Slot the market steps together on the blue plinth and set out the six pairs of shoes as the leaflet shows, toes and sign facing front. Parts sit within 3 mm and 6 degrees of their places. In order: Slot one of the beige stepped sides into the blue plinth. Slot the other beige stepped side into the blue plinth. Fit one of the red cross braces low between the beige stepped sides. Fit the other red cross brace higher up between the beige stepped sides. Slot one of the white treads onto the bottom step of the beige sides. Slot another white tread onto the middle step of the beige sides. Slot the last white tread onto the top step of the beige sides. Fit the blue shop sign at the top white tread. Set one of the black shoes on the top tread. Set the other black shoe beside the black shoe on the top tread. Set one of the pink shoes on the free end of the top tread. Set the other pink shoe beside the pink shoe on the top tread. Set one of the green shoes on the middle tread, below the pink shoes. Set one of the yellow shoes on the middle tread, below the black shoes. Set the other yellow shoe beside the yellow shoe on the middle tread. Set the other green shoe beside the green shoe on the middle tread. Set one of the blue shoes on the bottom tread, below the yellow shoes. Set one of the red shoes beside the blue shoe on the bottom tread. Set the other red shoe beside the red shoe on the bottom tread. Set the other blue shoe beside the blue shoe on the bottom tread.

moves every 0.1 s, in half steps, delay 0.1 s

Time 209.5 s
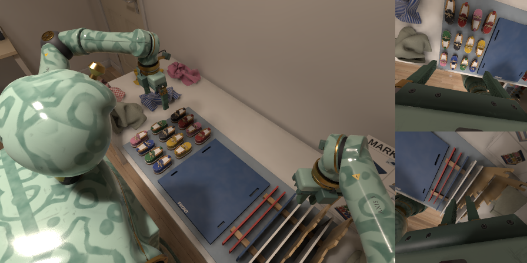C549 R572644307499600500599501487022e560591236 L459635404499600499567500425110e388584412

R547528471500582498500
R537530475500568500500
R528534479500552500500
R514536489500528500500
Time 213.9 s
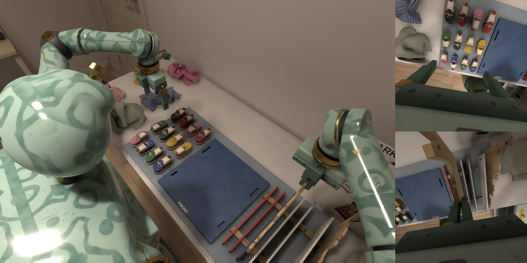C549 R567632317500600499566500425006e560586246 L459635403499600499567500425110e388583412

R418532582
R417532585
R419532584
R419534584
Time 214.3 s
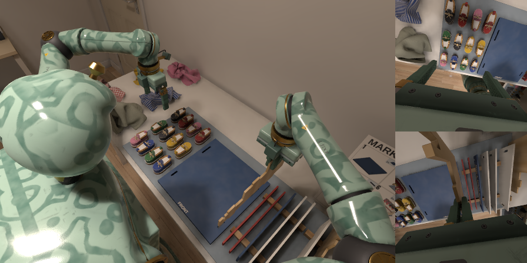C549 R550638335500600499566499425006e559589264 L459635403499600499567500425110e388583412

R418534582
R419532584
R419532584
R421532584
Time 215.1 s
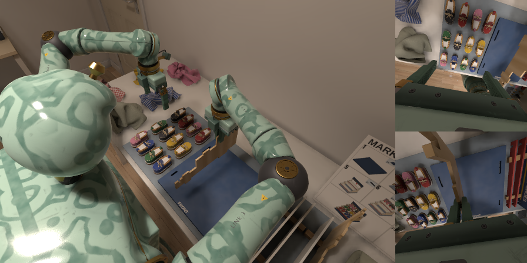C549 R515652371500600499566499425006e539597303 L459635404499600499567500425110e388583412

R440536561
R460538542
R482536521
R495530507
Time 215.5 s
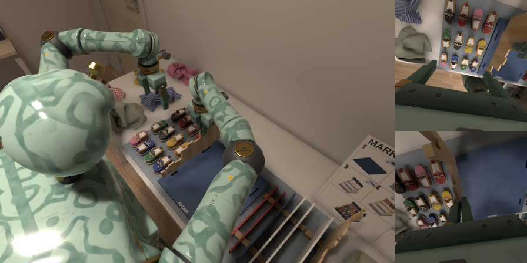C549 R502660384500600499566499425006e523602315 L459635404499600499567500425110e388583412

hold
R502504500
hold
hold
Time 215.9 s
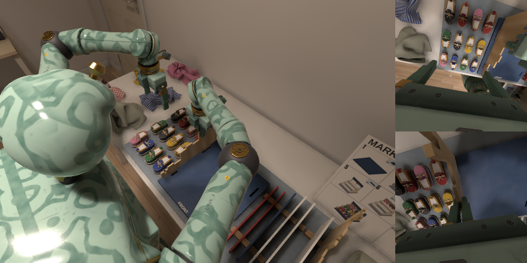C549 R502664385500600499566500425006e522605316 L459635404499600499567500425110e388583412

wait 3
R500502500
R500508500
R498508500
R498506500
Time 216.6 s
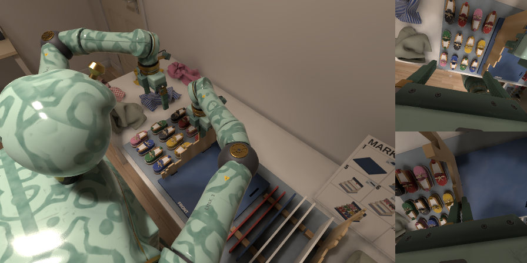C549 R502665385500600500566500425006e522605316 L459635404499600499567500425110e388583412

R500502498
R503500495
R503500493
R503500493
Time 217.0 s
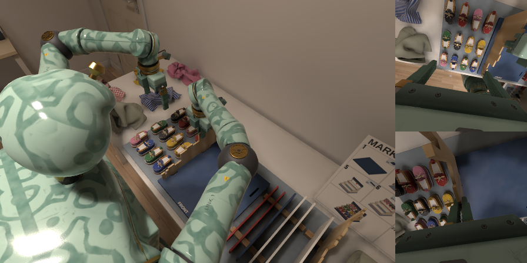C549 R502666385500600500566500425006e522606316 L459635404499600499567500425110e388583412

R503500495
R503500495
hold
R502500498498498498500
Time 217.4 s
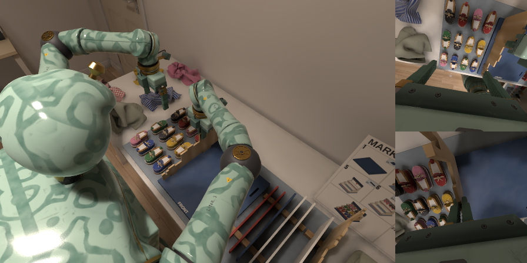C549 R502666385499600500566501425006e524606315 L459635404499600499567500425110e388583412

R500500500498500498500
R500500500498504498500
R498500500500502498500
R498502500
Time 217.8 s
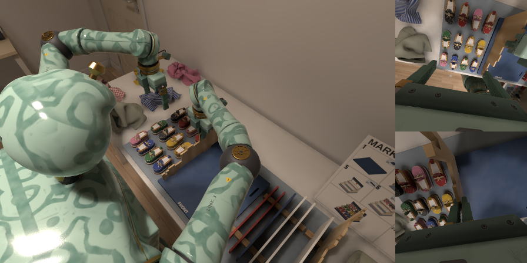C549 R502666385499600500566500424006e523606316 L459635404499600499567500425110e388583412

hold
hold
hold
R500504498
R500510498
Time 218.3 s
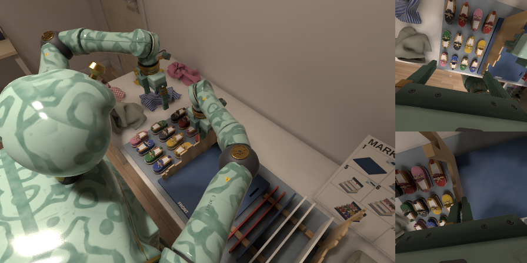C549 R502667385500600500566500424006e522607316 L459635404499600499567500425110e388583412

R500512498
R500508500
hold
R500500498
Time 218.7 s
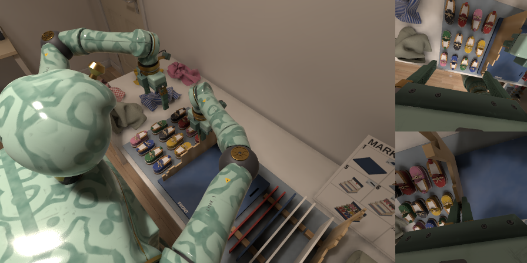C549 R502669385500600500566500424006e522608316 L459635404499600499567500425110e388583412

hold
hold
R500500498500500500518
hold
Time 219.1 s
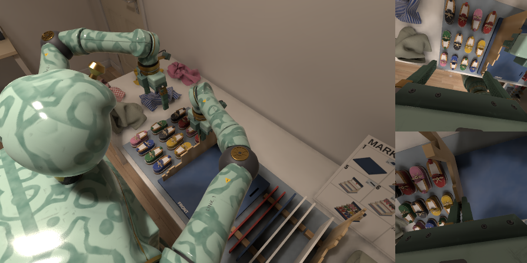C549 R502669385500600500566500424006e522608316 L459635404499600499567500425110e388583412

hold
hold
hold
hold
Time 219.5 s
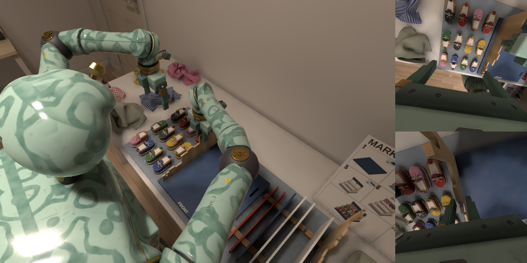C549 R502669385500600500566500424024e523608316 L459635404499600499567500425110e388583412

hold
hold
hold
R500478500
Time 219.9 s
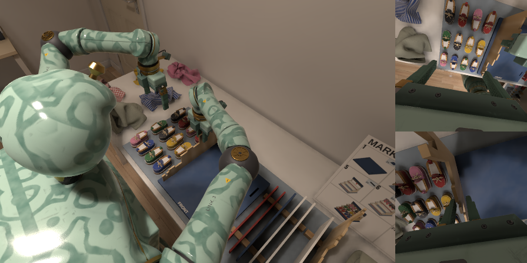C549 R502669385500600500566500424024e523608316 L459635404499600499567500425110e388583412

R502454498500500500497
R513438485
R529436467
R556456442
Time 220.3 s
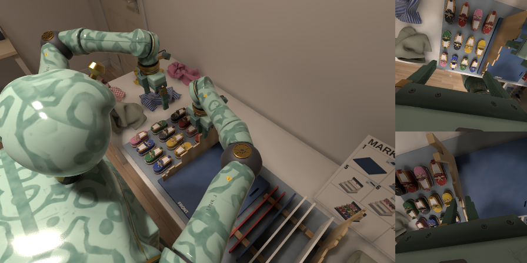C549 R503661384500600500565500424021e524603315 L459635404499600499567500425110e388583412

R576480419 L500498498502500500500
R584492409e591498413
R586494409e580500412
R586494409e571496406
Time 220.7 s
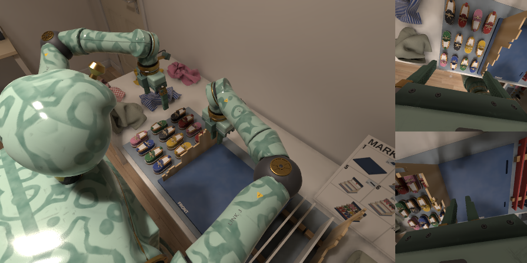C549 R517655369500600500565501424021e541599300 L459635403500600500566500425110e388583412

R586494409e562494402 L500500500
R586494409
R587496406
R585496407
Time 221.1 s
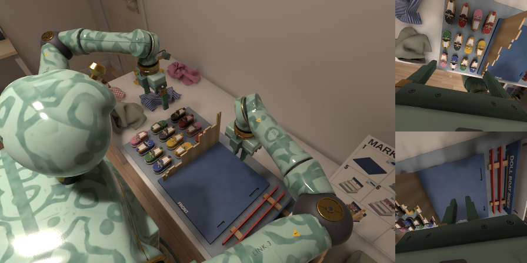C549 R533654352499600501566501424021e555598280 L459635404500600500567500425110e388584412

R586496409
R588496408
R585496407
R584494409
